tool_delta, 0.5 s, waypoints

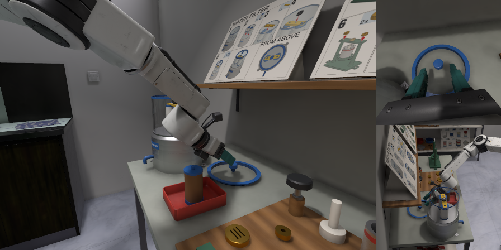R 117 248 590, 65 64 41, 54 0 -84, 51. Camera 321, -1 22 98, 100 3 0

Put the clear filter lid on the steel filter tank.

R499498559500500500497
